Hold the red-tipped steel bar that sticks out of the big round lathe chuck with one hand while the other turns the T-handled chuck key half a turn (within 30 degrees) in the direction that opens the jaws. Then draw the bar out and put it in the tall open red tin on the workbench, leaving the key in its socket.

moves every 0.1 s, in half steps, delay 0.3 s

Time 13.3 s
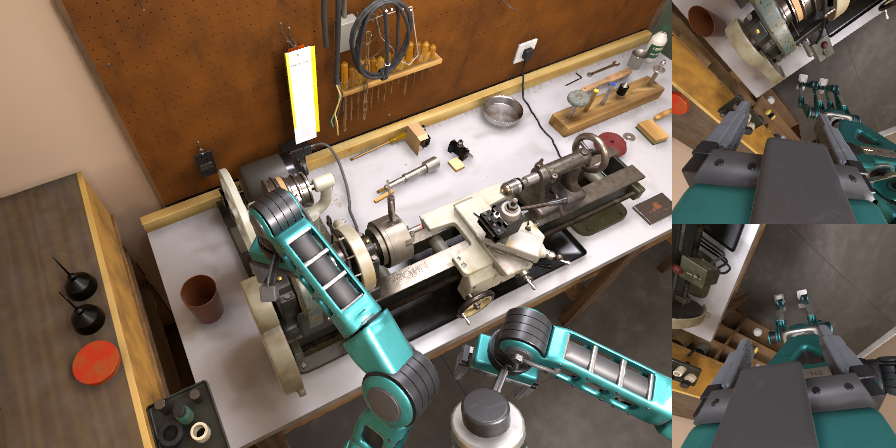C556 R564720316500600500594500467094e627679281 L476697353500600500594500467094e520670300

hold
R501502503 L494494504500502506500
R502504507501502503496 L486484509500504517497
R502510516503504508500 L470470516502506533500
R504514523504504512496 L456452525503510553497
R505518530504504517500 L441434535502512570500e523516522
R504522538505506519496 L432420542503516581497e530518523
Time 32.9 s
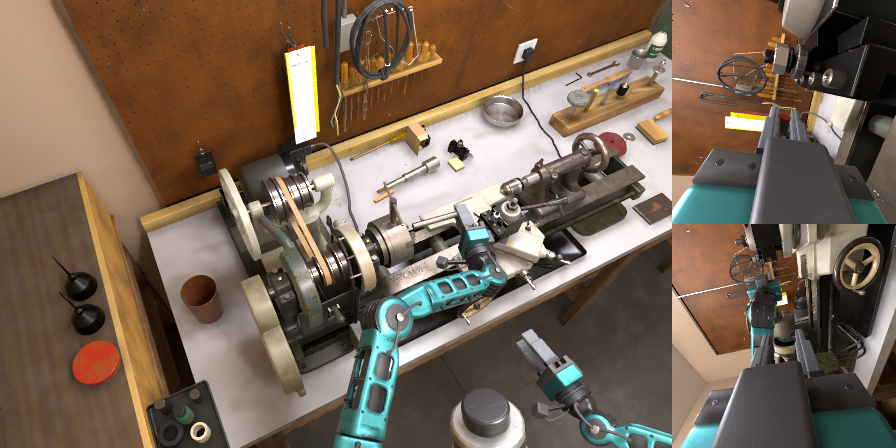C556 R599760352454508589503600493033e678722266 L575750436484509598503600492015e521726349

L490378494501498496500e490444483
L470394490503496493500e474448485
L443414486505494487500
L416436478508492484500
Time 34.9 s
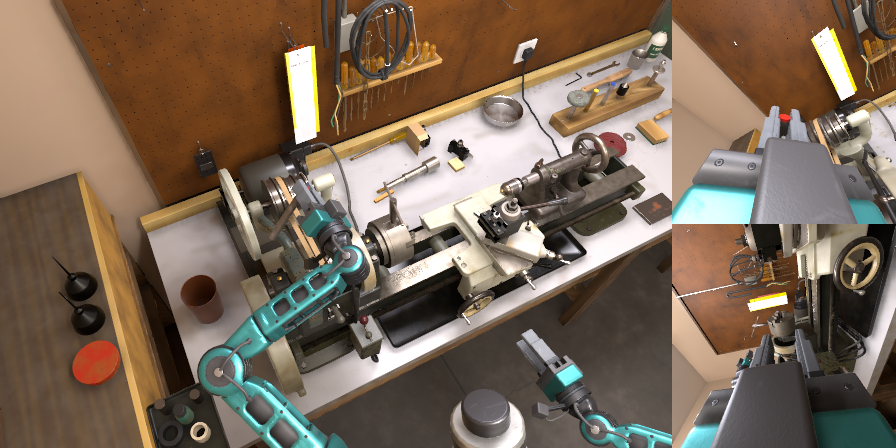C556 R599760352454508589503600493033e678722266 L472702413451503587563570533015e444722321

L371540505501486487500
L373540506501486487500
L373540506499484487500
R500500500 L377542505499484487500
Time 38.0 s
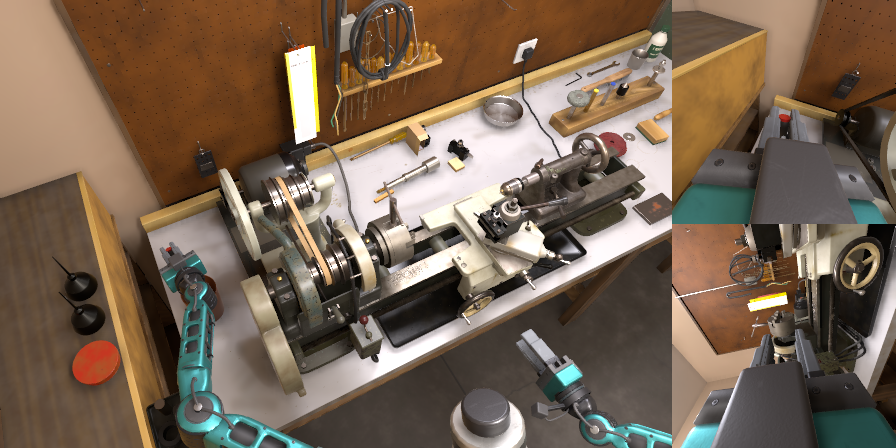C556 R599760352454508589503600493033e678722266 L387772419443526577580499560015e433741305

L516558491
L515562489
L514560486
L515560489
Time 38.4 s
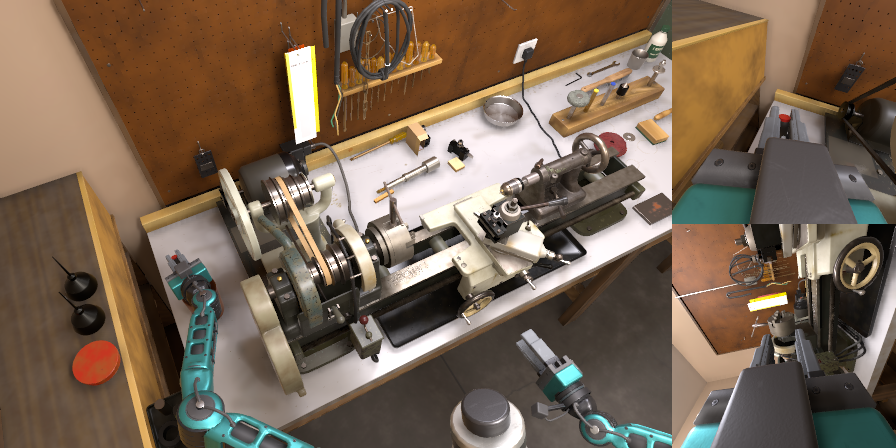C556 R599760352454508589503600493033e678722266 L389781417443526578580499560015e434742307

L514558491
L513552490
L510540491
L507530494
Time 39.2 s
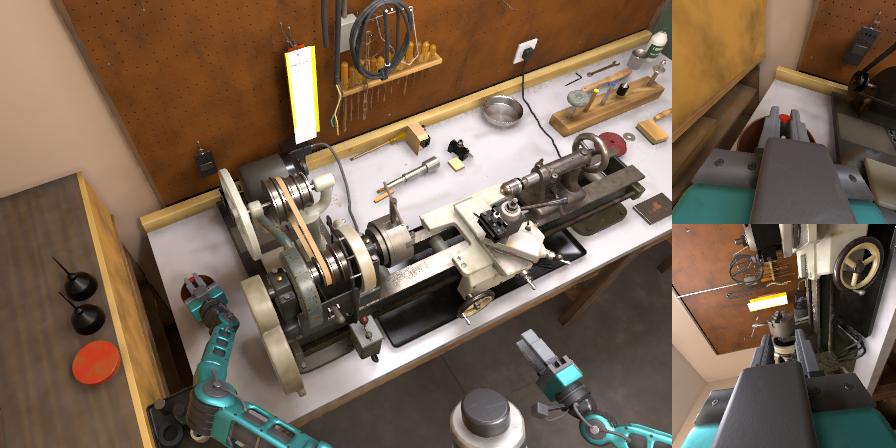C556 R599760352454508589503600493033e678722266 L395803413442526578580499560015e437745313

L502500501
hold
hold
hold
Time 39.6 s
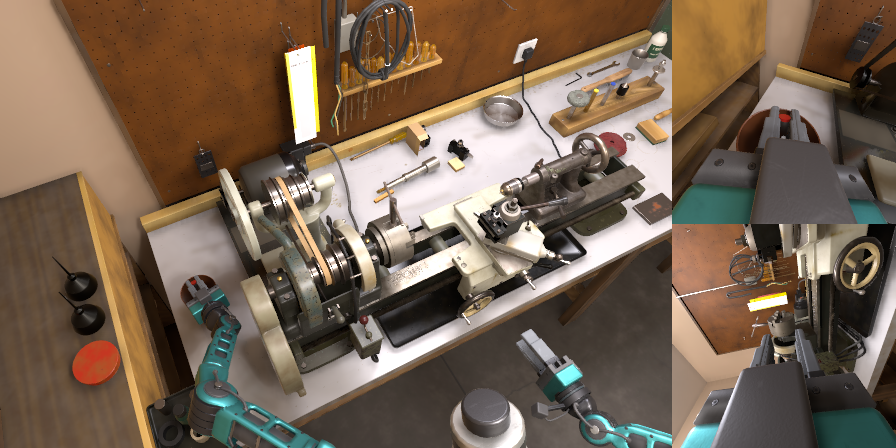C556 R599760352454508589503600493033e678722266 L395805413442526577580499560015e437746313

hold
L500500500500500500515
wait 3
L500500500
hold
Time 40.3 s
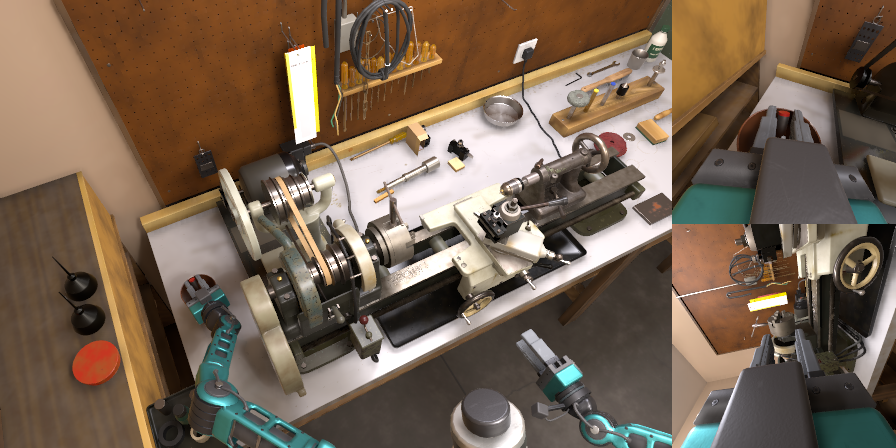C556 R599760352454508589503600493033e678722266 L395805413442526577580499560030e437746313

L500496500
L497490501
L494480504
L493468506
L489452506500500500504
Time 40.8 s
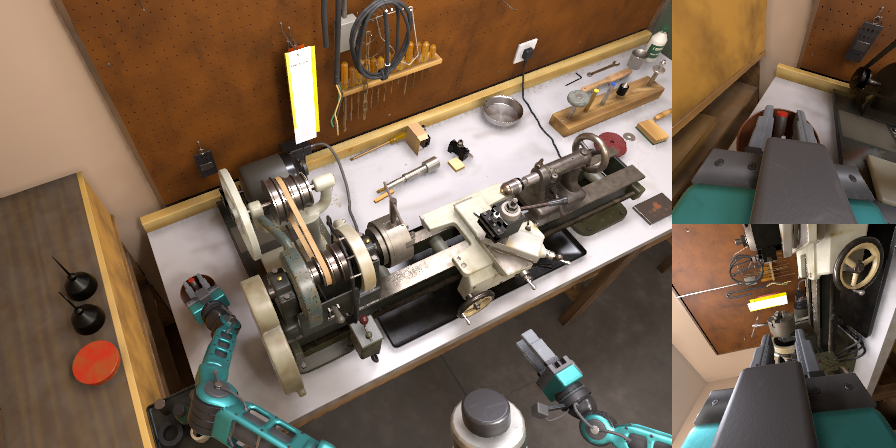C556 R599760352454508589503600493033e678722266 L395804413442526577580499560030e437745312

L486438509
L486430509500500500509
L486422509
L486422509500500500506
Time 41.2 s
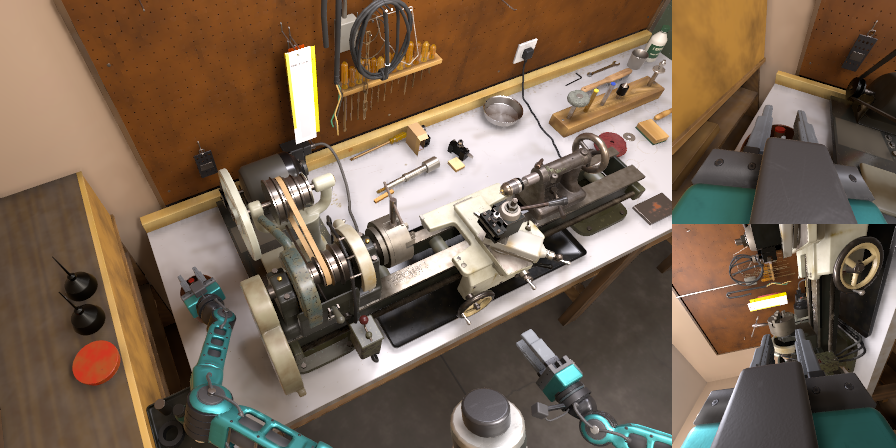C556 R599760352454508589503600493033e678722266 L393794415442526577580499560034e435743309

L488430508
L491444507
L491462505
L493480502
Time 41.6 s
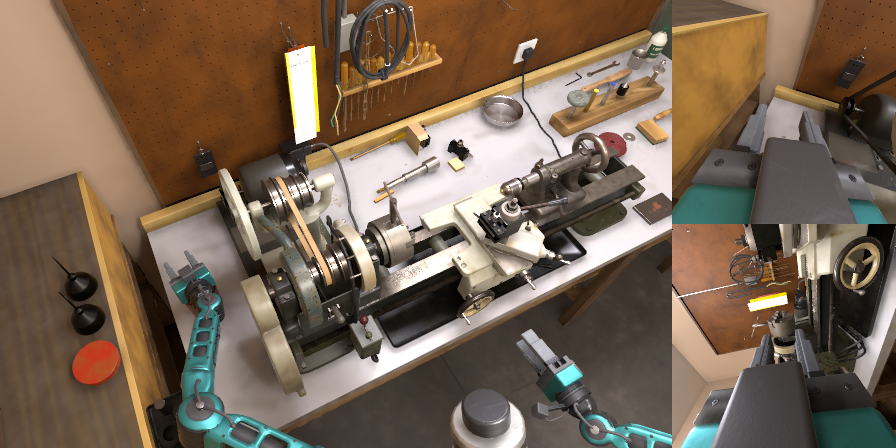C556 R599760352454508589503600493033e678722266 L390778417443527577580499560048e433742305

L497492501
L500498500499500502503
hold
hold
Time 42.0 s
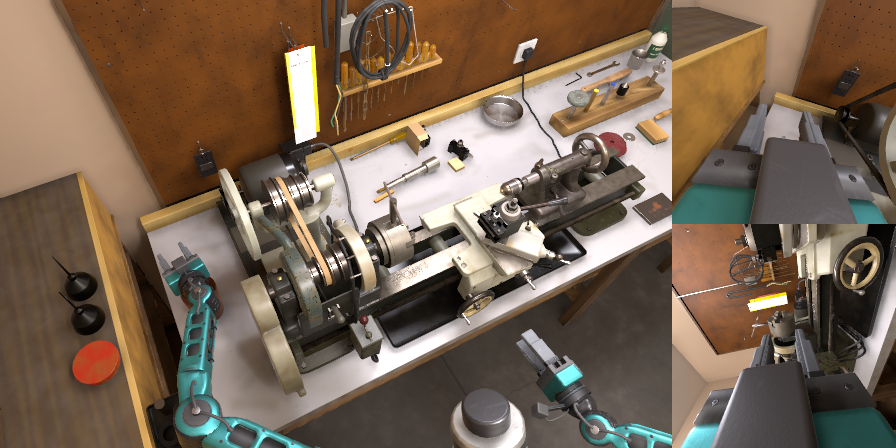C556 R599760352454508589503600493033e678722266 L388772417442527577580499560048e432741304

hold
hold
hold
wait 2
L500502500
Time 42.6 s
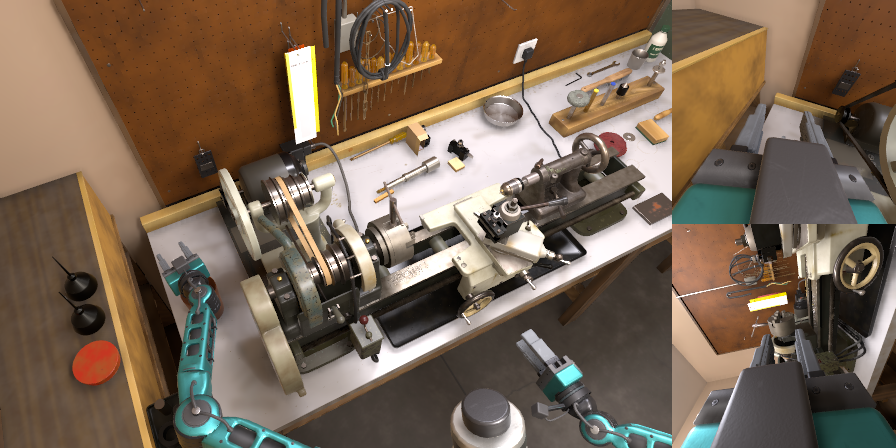C556 R599760352454508589503600493033e678722266 L389772417442526577580500560051e432741304

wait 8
L498500499
hold
hold
L500500500
hold
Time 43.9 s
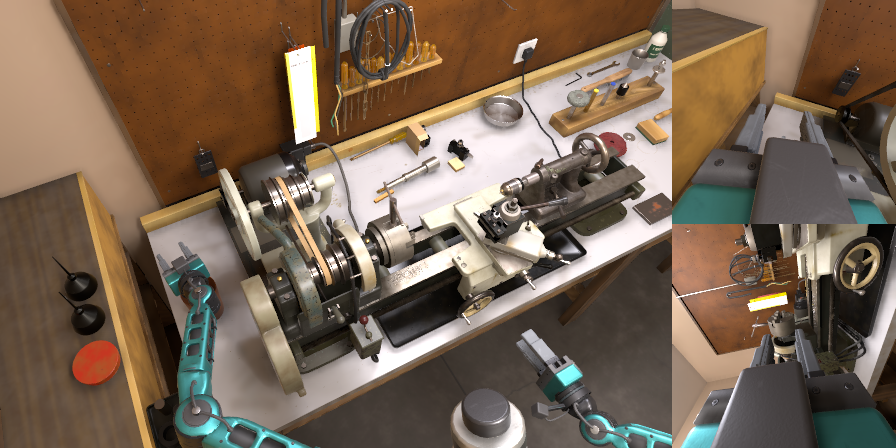C556 R599760352454508589503600493033e678722266 L388772417442526577580500560051e432741304

hold
hold
hold
hold
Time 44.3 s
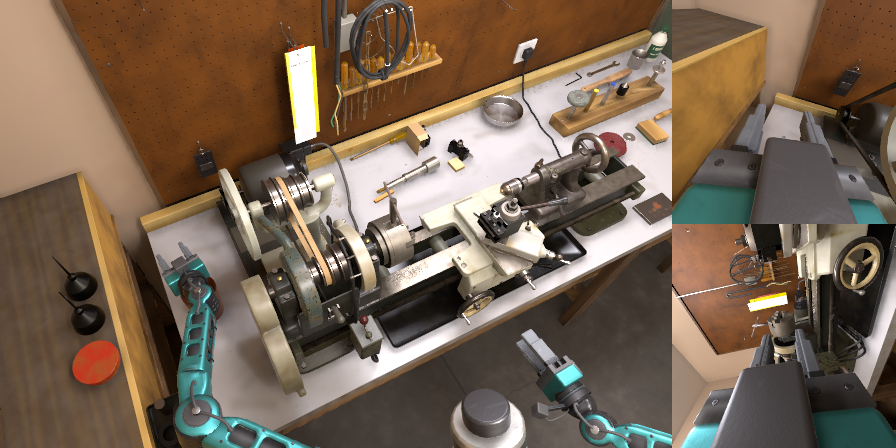C556 R599760352454508589503600493033e678722266 L388772417442526577580500560051e432741304

done
